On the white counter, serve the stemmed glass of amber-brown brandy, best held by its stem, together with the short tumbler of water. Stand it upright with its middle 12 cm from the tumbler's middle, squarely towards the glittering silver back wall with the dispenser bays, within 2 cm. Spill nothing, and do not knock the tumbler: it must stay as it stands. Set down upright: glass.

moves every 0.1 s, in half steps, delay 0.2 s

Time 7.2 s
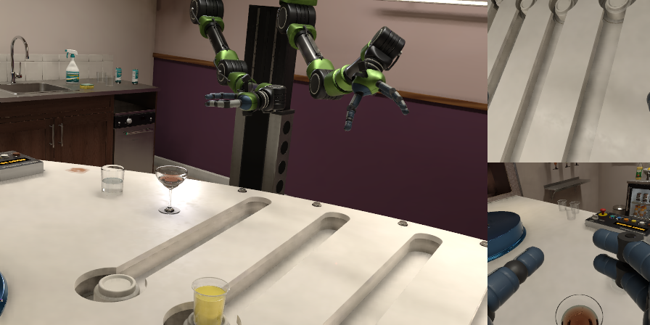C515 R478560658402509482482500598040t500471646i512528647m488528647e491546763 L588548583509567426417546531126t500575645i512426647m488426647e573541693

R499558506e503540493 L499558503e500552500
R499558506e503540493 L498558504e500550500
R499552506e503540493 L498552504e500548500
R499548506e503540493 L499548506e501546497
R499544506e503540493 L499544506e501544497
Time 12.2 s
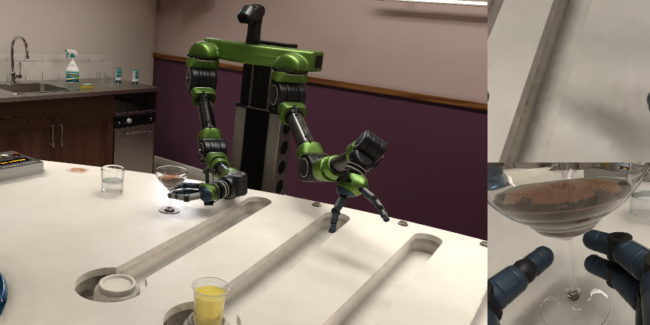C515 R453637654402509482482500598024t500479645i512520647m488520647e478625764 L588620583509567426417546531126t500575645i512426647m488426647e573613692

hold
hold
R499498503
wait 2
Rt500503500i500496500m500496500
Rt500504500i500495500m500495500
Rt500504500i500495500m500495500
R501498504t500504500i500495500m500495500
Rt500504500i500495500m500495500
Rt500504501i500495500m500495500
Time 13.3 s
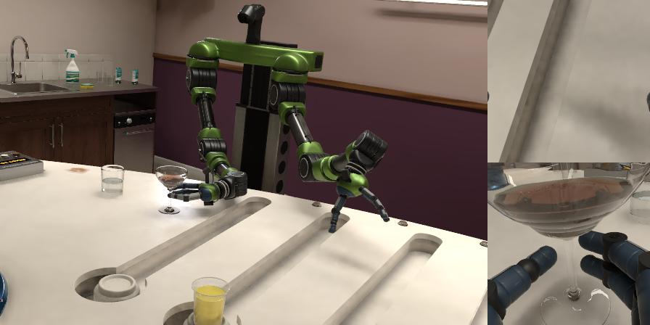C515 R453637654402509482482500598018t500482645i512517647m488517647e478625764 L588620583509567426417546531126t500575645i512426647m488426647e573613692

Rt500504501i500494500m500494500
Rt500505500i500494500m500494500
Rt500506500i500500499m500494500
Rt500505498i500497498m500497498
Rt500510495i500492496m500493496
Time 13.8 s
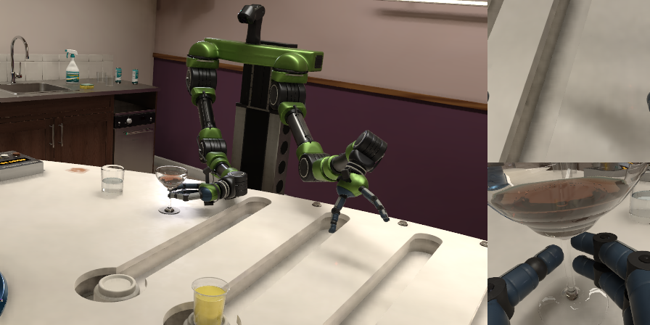C515 R453637654402509482482500598005t500487646i512510647m488510647e478625764 L588620583509567426417546531126t500575645i512426647m488426647e573613692

Rt500515492i500488495m500488494
Ri500488495m500488494
Rt500514493i500487495m500488494
hold
Ri500488495m500488495
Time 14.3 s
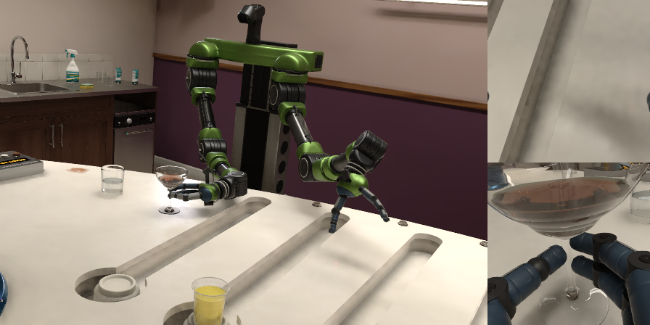C515 R453637654402509482482500598002t500490645i512509646m488509647e478625764 L588620583509567426417546531126t500575645i512426647m488426647e573613692

hold
hold
hold
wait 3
R499490503500502500500
R497484502
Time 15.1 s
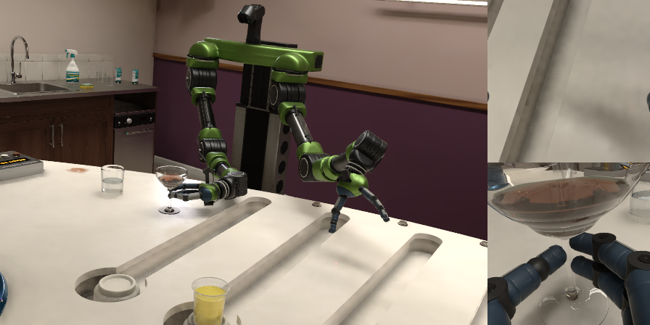C515 R453637654402509482482500598002t500490645i512509647m488508647e478625764 L588620583509567426417546531126t500575645i512426647m488426647e573613692

R491472504499504498500
R479462505499504498500
R463456503498508501500
R448458502500514500500
R430462497500518500500
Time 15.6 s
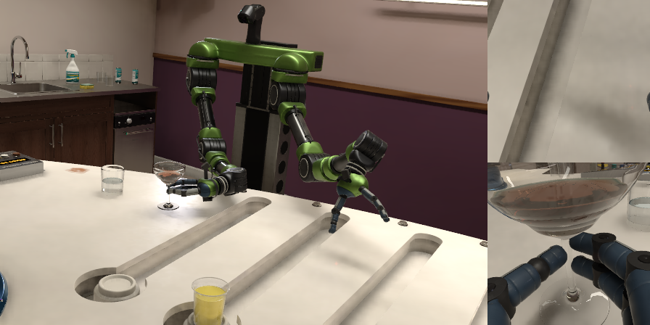C515 R451632654402509485485500599001t500490645i512509647m488509647e478625763 L588620583509567426417546531126t500575645i512426647m488426647e573613692

R413470494500520500500
R402478488498520501500
R396484487500520500500
R393490486500518500500
R394494488500514500500
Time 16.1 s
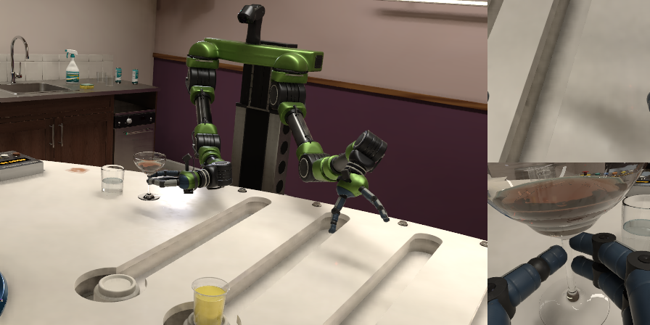C515 R436626653400509497497500600001t500490645i512509647m488509647e472619757 L588620583509567426417546531126t500575645i512426647m488426647e573613692

R393500493500510500500
R394502498500508500500
R392504506500506500500
R394506515499506498500
R400508525
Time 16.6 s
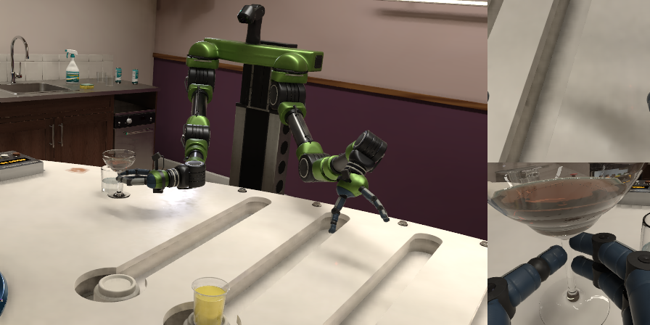C515 R412626650401508508508500600001t500490645i512509647m488509647e462609749 L588620583509567426417546531126t500575645i512426647m488426647e573613692

R409510531500504500500
R422512534
R435510533
R450514530
R461516524498502501500i500487495m500487494
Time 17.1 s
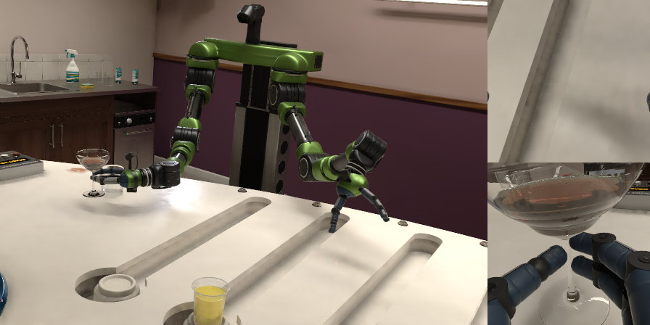C515 R389629655401509512512500599001t500490645i512509647m488509647e452613752 L588620583509567426417546531126t500575645i512426647m488426647e573613692

R475514520
R485514513
R494508509
hold
hold
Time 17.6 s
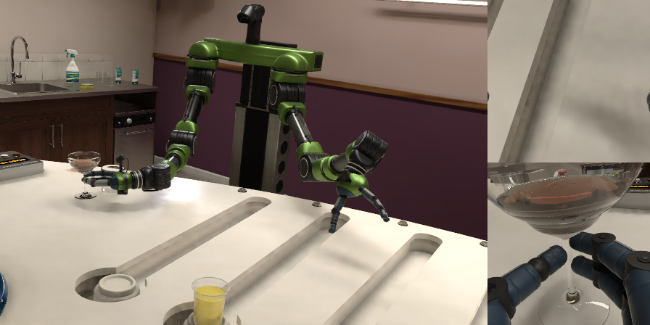C515 R382633659401509513513500599001t500490645i512509647m488509647e449618755 L588620583509567426417546531126t500575645i512426647m488426647e573613692

Rt500513495i500487494
hold
hold
R501498504
R501502504
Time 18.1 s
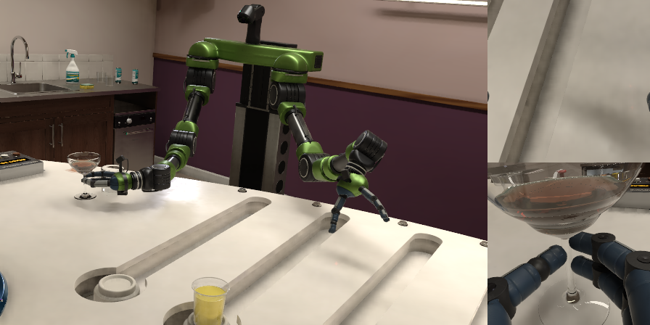C515 R382633659401508513513500599001t500490645i512509647m488508647e448618755 L588620583509567426417546531126t500575645i512426647m488426647e573613692

R501506504
R499510503
R499512503
R499512506
R499510506
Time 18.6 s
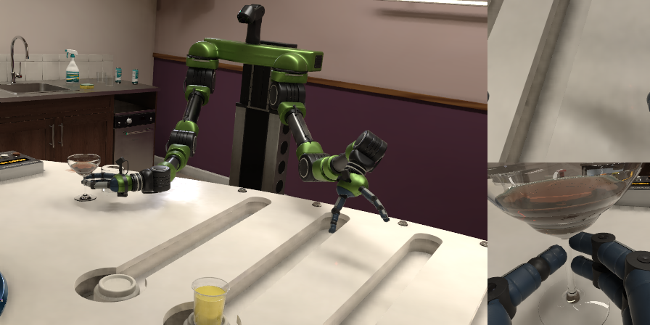C515 R382634659401508513513500599001t500490645i512509647m488508647e448618755 L588620583509567426417546531126t500575645i512426647m488426647e573613692

hold
R501502504
hold
hold
hold
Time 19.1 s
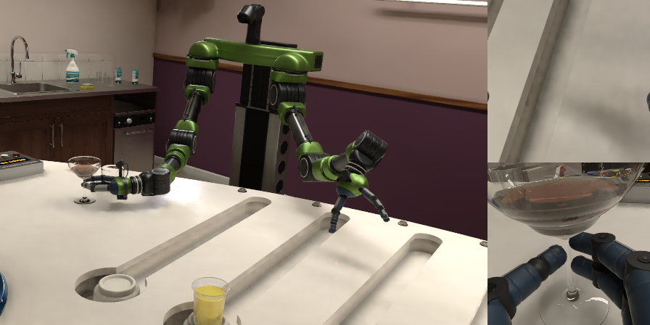C515 R382637659401508513513500599001t500490645i512509647m488508647e448617754 L588620583509567426417546531126t500575645i512426647m488426647e573613692

Rt500510496i500490496m500490496
Rt500503499i500497499m500497499
Rt500499500i500501500m500501500
Rt500498500i500502500m500502500
Rt500497500i500503500m500503500
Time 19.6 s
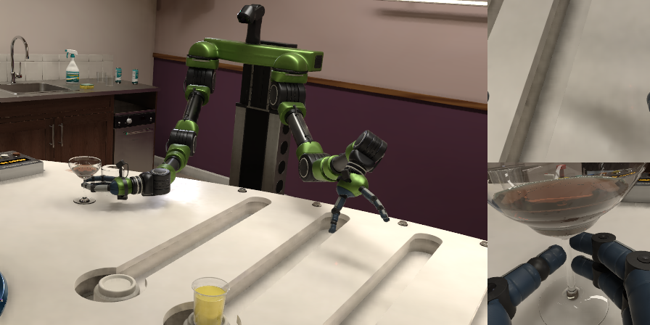C515 R382637659401508513513500599003t500489646i512509647m488509647e448617754 L588620583509567426417546531126t500575645i512426647m488426647e573613692

Rt500496500i500504500m500504500
Rt500490500i500510500m500509500
Rt500493500i500508500
hold
hold
